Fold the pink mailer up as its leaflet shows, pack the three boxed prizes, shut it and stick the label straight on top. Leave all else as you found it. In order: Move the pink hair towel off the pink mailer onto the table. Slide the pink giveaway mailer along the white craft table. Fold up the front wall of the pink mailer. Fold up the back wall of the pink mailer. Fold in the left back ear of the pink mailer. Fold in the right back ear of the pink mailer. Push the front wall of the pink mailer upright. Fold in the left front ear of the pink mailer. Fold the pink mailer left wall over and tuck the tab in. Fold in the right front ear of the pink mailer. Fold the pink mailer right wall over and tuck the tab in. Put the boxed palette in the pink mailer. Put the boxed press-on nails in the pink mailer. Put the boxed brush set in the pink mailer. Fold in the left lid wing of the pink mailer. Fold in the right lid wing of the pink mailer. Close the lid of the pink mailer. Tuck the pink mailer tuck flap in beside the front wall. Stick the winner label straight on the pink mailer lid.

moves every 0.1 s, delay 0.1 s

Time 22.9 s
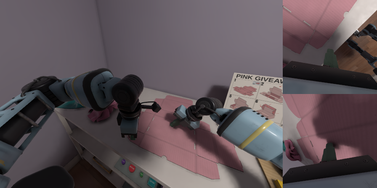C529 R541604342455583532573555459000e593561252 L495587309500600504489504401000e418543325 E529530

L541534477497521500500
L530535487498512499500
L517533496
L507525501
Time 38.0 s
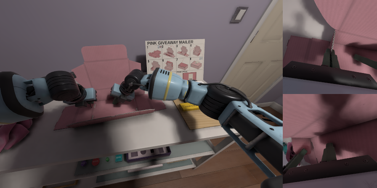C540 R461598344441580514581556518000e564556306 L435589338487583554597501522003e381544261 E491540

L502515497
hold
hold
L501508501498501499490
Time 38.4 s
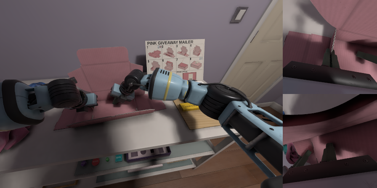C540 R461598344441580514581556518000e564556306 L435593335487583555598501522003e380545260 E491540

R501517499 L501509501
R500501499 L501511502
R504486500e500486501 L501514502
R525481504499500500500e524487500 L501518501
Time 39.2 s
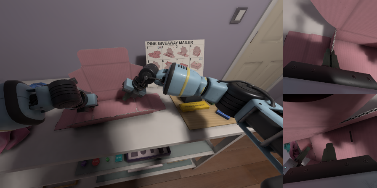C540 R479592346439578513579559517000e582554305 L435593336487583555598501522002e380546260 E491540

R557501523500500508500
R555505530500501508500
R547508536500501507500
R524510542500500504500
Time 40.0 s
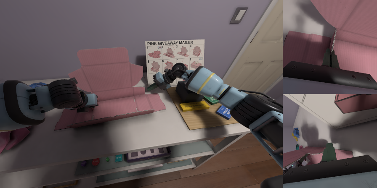C540 R509596371427567514568571517000e592563300 L435593335487583555597501522002e380546260 E491540

R480504473
R490503469501501498500
R491503470503502493500
R485502472505502489500
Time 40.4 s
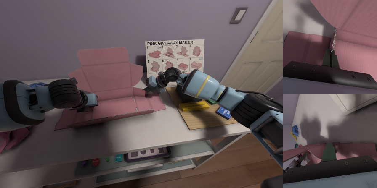C540 R499597361428568516570570517000e595562300 L435593336487583555597501522002e380546260 E491540

R478502475506502488500
R473502481506503488500
R467502486506502488500
R460503492505500490500
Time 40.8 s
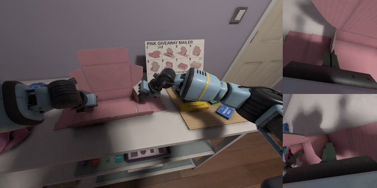C540 R493596351443578527582554519000e593555301 L434593335487582555598501522002e379546259 E491540

R466503506504501492500
R476501512502501495500
R485501511
R496493501
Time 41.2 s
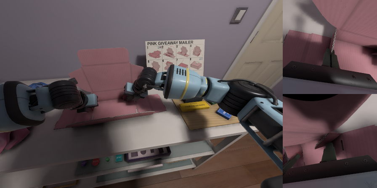C540 R479597351453582532588542521000e578552306 L435593336487582555598501522002e380546260 E491540

R511477483
R518467475499503501529e527479496
R513470481495509501500
R506475490490517501540
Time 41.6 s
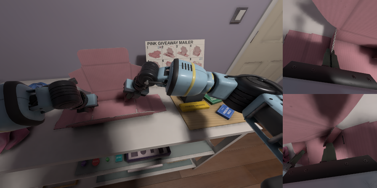C540 R482587345453582533588543519000e582547305 L435593336487582555598501522002e380546260 E491540

R504477494486528502540
R505477492484537503540
R507479490484539503540
R509482487486540503540
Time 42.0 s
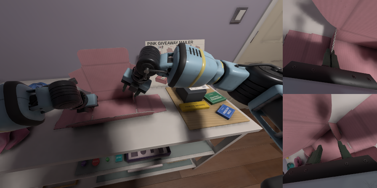C540 R485576340464587534586545476058e580539305 L435593336487582555598501522002e380546260 E491540

R512488484488541503538
R513493481489542504500e497485499
R514496481491542504500
R513501481493537503500
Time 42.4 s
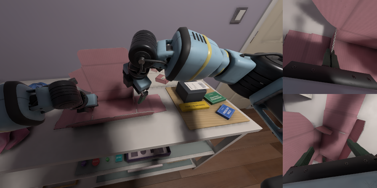C540 R490570332480592534551539423110e577532305 L435593336487582555598501522002e380546260 E491540

R510509482496527502500
R507512488498516501500
R503508496498507500500
hold
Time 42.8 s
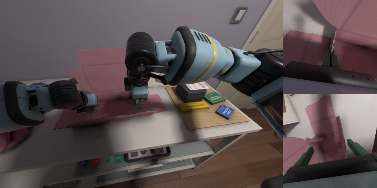C540 R495572324491594534513535407110e577531305 L435593336487582555598501522002e380546260 E491540

R499501502
hold
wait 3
R499502504
R499503504
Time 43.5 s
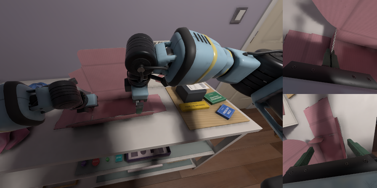C540 R495572323492594533512534407110e577531305 L435593336487582555598501522002e380546260 E491540

R499503503500500500500
hold
hold
R496515499500498499500
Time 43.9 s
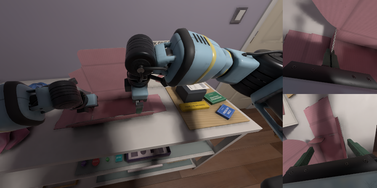C540 R495572324492594533512534407110e577531305 L435593336487582555598501522002e380546260 E491540

R494527497500496497500
R496527499
R497519506499499499500
R495512523493500499500
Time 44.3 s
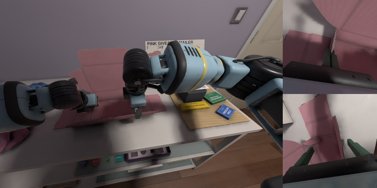C540 R494579323493594533516534407110e575535305 L435593336487582555598501522002e380546260 E491540

R493508536486500497500
R494509529486500497500
R497513516490500498500
R499515507495500500500
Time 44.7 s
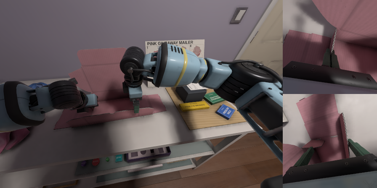C540 R492585333497598518517518403110e569538306 L435593336487582555598501522002e380546260 E491540

R500515504
R500516503
R500516503
hold
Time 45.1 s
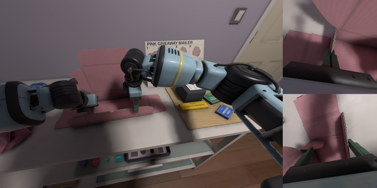C540 R491587335496599517517517403110e568540307 L435594336487582555598501522002e380546261 E491540

R500515503496500498500
hold
hold
L500511501
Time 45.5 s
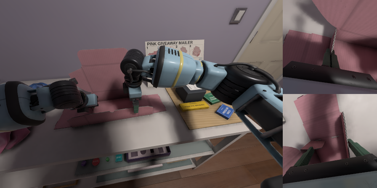C540 R491587335496598518517518403110e568540307 L435594336487582555598501522002e380546261 E491540

L500503502497501499523
L500502502
L500500503
hold
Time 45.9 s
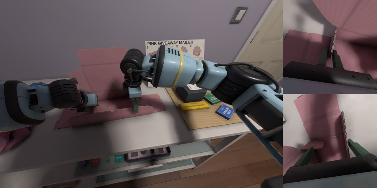C540 R491587335496598518517519403110e568540306 L435594336487583554598501522018e381546260 E491540

L500499500499500499500
L502487493498500499500
L503473484496501498493
L503464475491501495500
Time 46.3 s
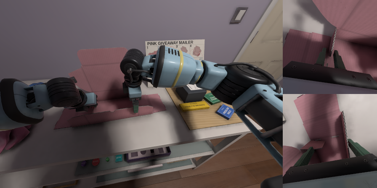C540 R491587335496598518517519403110e568540306 L435592335488584553598500521025e380545259 E491540

L502462468486501492490e491479488
L496471460485502492500e486483481
L490483453485502492491e482490474
R502514500 L485495451484501492500
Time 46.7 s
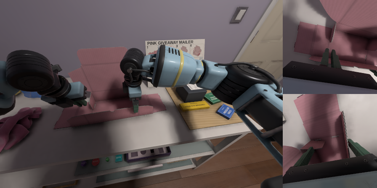C540 R491586334496598518517519403110e568539306 L436575319498592538598494520009e375537253 E491540

L484508454485501492500
L489531469488501494500
L495547488493501497500
L497548508
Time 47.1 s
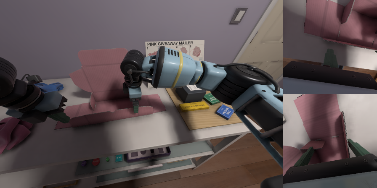C540 R491587335496598518517519403110e568540307 L430580301509598519597487520000e368540242 E491540

L495536523499500499500
L493520529e507505513
L492508531e508499514
L498502533498500500500
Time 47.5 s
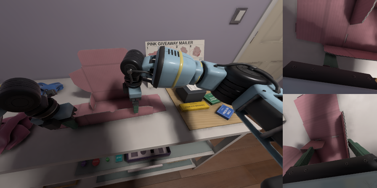C540 R491587335496598518517519403110e568540306 L429595306511598516597486519000e369546244 E491540

L506503535496500500500
L517504532495500499500
L526504526495500499500
L530504517495501499500
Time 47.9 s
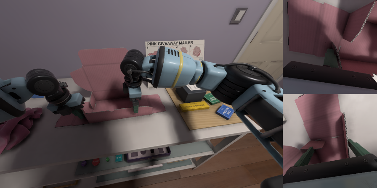C540 R491587335496598518517519403110e568540306 L431596321512599511597486520000e376547255 E491540

L531504508495501499500
L530504499496501499500e515498515
L527503493
L520501490499500500500
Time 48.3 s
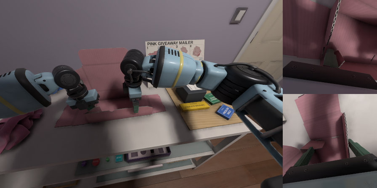C540 R491586335496598518517519403110e568540306 L444596324513599503597487520000e386546265 E491540

L515500490
L509501492
L503502496
L488502508
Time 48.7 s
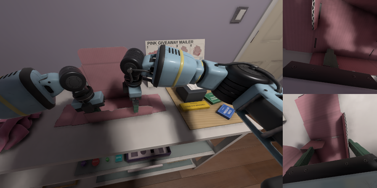C540 R491586335496598518517519403110e568539306 L451596320513599503597487520000e387546266 E491540

L473502519
L463501516
L459500506
L451494502500501502500e482494482
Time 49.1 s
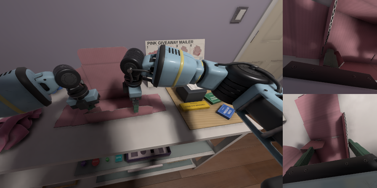C540 R491586334496598518517519403110e568539306 L442596324513599503597487520000e385546264 E491540

L444489503500503504500e484489483
L441490506499503506500e488491486
L440495508499503506500e491495490
L440496511499503505500e494496493
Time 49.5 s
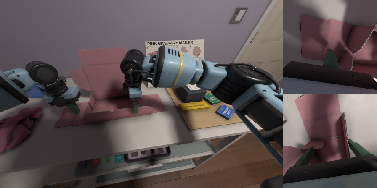C540 R491587335496598518517519403110e568540306 L418593325508600502598491517000e378544257 E491540

L442500511499503505500e496497494
L456512510500503505500
L471524508500502504500
L486523505
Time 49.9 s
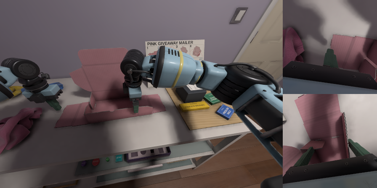C540 R491587335496598518517519403110e568540306 L395593329502600500599498512000e376544254 E491540

L496514503
L500507502500500501500
hold
hold
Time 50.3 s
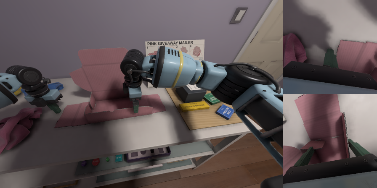C540 R491587335496598518517519403110e568540306 L391599330500600500599500511000e376546255 E491540

L505502503
L509502503499501500500
L511502504
L510502504501500500500
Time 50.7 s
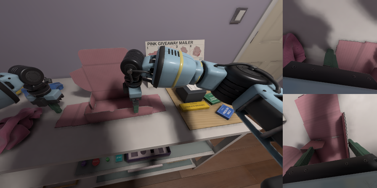C540 R491587335496598518517519403110e568540306 L393599330499600500599501511000e377546256 E491540

L507499503507500501500
L506496503514500501500
L506492503521501503500
L508487503525500502500
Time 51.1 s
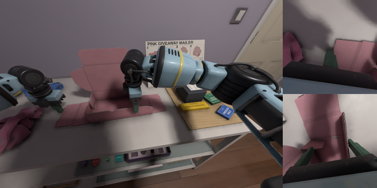C540 R491587335496598518517519403110e569540306 L394599331496599510599502511000e374547252 E491540

L512481503519495490500e483498471
L516478504510492477513e489498480
L518479505506495472500
L520482506504499474524
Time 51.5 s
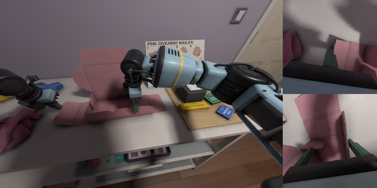C540 R491587335496598519517519403110e569540306 L397591331506593536597487518002e367546240 E491540

L521488505500502484500
L519493505496503493517
L519492505493503497500
L519489504492503498518
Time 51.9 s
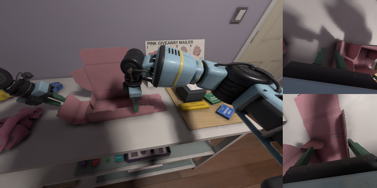C540 R491586335496598519517519403110e568539306 L405585333529589536591463517040e367547240 E491540

L523488504492503498500
L527488504493503499514
L530492504e511492516
L532497504e509494512
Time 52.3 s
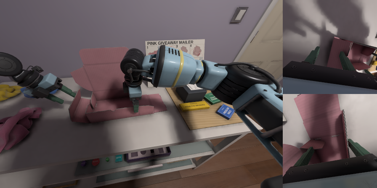C540 R491586335496598519517519403110e568539306 L414579334532591525591463518071e372544249 E491540

L533501504499500499500e509498512
L533506504e511501515
L531506505e511501514
L529505505500501500486e512499515
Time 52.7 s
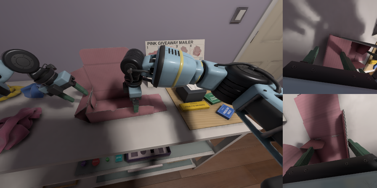C540 R491587335496598519517519403110e568540306 L428579335533591524591463518071e376543255 E491540

L522504504499501503500
L514504504499500506479
L508507503498500509500
L507509503497501510500
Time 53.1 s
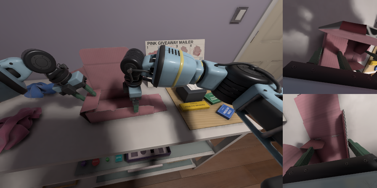C540 R491586335496598519517519403110e568539306 L437580337528593523593467518049e381541260 E491540

L505513502497501512500
L503516502497500513492
L500520501497500512500
L498523501498500511488
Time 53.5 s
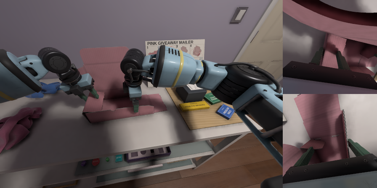C540 R491586335496598519517519403110e568539306 L439582337514597520597482519044e387539265 E491540

L495523500498500510500
L492522500498500508490
L489515502498500504481
L488506504499500501487
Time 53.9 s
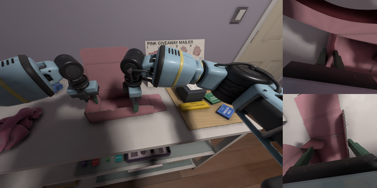C540 R491586335496598519517519403110e568539306 L438590337498598518598499519022e390540268 E491540

hold
L492504503500499501500
L493504502500499501495
L493503502500499501495
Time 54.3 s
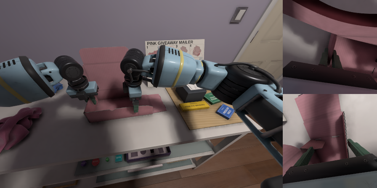C540 R491586335496598519517519403110e568539306 L436591338497598517598500519013e389540268 E491540

hold
L494503502500499501505
hold
L494503502500499501507
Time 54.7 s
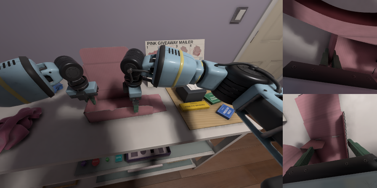C540 R491586335496598519517519403110e568539306 L436591337497598517598500519011e389540268 E491540

hold
hold
hold
hold
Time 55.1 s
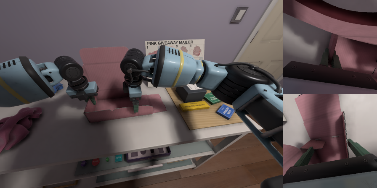C540 R491586335496598519517519403110e568539306 L436591337497598517598500519010e389540268 E491540

hold
hold
hold
hold
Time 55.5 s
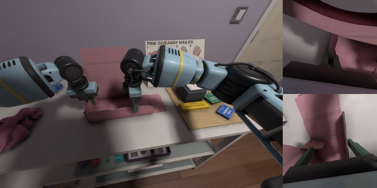C540 R491586335496598519517519403110e568539306 L436591337497598517598500519010e389540268 E491540

hold
R501511500 L495503506509500502507e492497493
R501507501 L495505509519501504500
R500504503 L496509507522501504500
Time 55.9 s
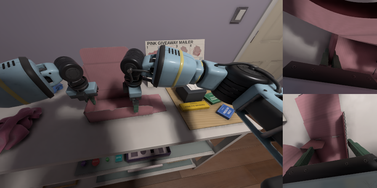C540 R491586335496598518517519403110e568539306 L435591338496597522598500518010e388540267 E491540

R500502504 L497514504519500503500
R500502503 L498520502511500502500
L499524501
L499527500
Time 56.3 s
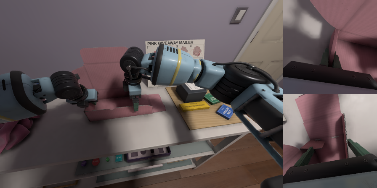C540 R491586336497599515517515403110e567539306 L435594340491587548599500517010e383543262 E491540

L500528500
L500528500
hold
hold
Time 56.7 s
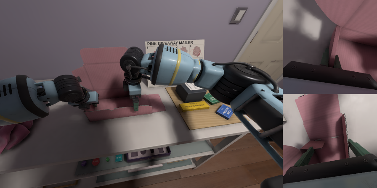C540 R491586336497599515517515403110e566539307 L435597340491588547599501517009e383544263 E491540

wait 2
L500525501
L500526501
L500528501
hold
L500528502
hold
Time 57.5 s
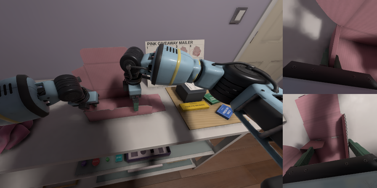C540 R491586337497599515517515403110e566539307 L435597340491588546598501517009e383544263 E491540

hold
hold
hold
L500529502
hold
hold
L500530502
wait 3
